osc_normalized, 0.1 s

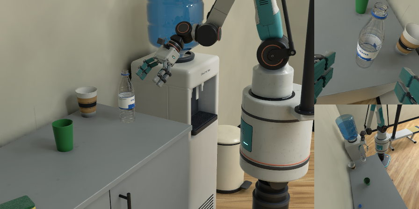R 522 -104 155, 70 32 -65, 41 -91 0, 110. Camera 825 1665 745, -17 -91 -36, -98 20 -3

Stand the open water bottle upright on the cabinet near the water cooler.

[-0.017, -0.008, 0.023, 0.000, 0.000, 0.000, -0.83]
